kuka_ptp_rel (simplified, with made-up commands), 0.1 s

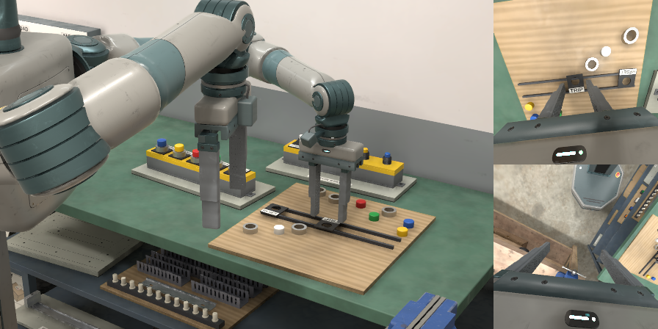R joints 113 39 -87 115 -66 98 -102, 495 -166 311, 0 0 -100, 0 100 0, 128. L joints 79 60 -85 107 83 -87 121, 568 370 47, 0 0 -100, -96 27 0, 53. Torso joints 709. Base. Camera 807 -1221 820, -24 89 -38, 97 25 0

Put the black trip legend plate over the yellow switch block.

L: PTP_REL {A1 -0.47, A2 -0.07, A3 -0.13, A4 -0.10, A5 -0.39, A6 0.45, A7 0.01}
